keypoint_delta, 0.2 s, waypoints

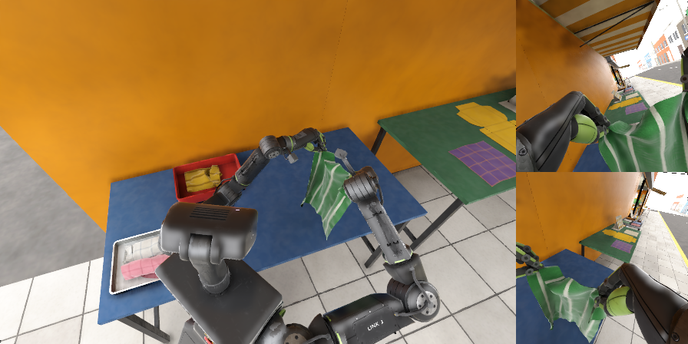R 307 651 540, -15 87 46, 87 -10 47, 0, tips 15 41 124, 22 50 126, 5 47 125, -13 47 122, -27 49 110. L 238 643 694, 71 70 11, -58 67 -46, 0, tips 13 -41 124, 21 -47 125, 4 -50 126, -13 -47 122, -27 -49 109. Base. Camera 1909, -1 74 67, 100 2 0

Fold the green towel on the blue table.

R496489502516509487525506489t503530485i496481491m500492496r500500500l500500500 L517498501484513495486516496t506470486i498515493m502511494r500499500l500499500 B500500500
